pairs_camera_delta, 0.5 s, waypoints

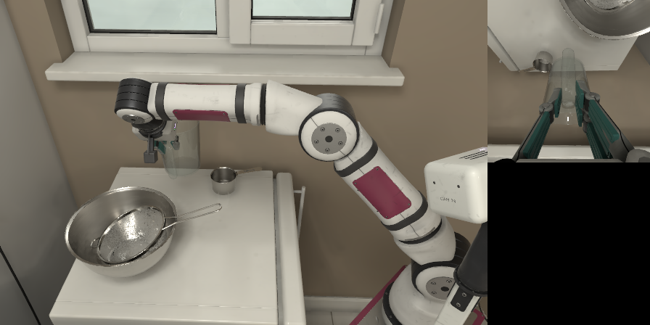R -184 -46 942, 6 28 96, -100 -4 7, 21. Camera 791, 0 -80 -60

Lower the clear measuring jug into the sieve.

position x=-40 y=+60 z=-147 rotation rx=-1.5 ry=-16.6 rz=-21.9 grip=-21
